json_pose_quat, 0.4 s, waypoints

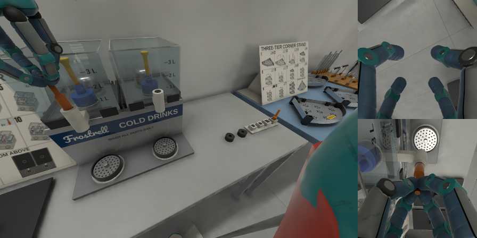R 426 -1 1035, 6 -2 -100, -53 85 -5, 3, tips 0 -8 123, 9 0 123, 0 9 123, -8 0 123. L 272 428 943, 1 0 -100, 0 -100 0, 45, tips 0 30 123, 29 0 123, 0 -29 123, -29 0 123. Base. Head -38 40. Camera 143 -52 1106, 60 -47 -64, -62 -79 0
{"right": {"position": [0.426, -0.001, 1.035], "rotation": [0.026, -0.274, 0.961, -0.018], "gripper": 0.003, "thumb": [0.000, -0.008, 0.123], "index": [0.009, 0.000, 0.123], "middle": [0.000, 0.009, 0.123], "ring": [-0.008, 0.000, 0.123]}, "left": {"position": [0.272, 0.428, 0.943], "rotation": [0.001, -1.000, 0.000, -0.004], "gripper": 0.045, "thumb": [0.000, 0.030, 0.123], "index": [0.029, 0.000, 0.123], "middle": [0.000, -0.029, 0.123], "ring": [-0.029, 0.000, 0.123]}, "base": [0.000, 0.000, 0.000], "head": [-0.665, 0.697]}

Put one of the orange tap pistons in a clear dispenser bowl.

{"right": {"position": [0.426, -0.001, 1.025], "rotation": [0.032, -0.274, 0.961, -0.014], "gripper": 0.000, "thumb": [0.000, 0.002, 0.118], "index": [-0.004, 0.000, 0.115], "middle": [0.000, -0.005, 0.116], "ring": [0.005, 0.000, 0.116]}, "left": {"rotation": [0.000, -1.000, 0.000, 0.000], "gripper": 0.046, "index": [0.030, 0.000, 0.123], "middle": [0.000, -0.030, 0.123], "ring": [-0.030, 0.000, 0.123]}}
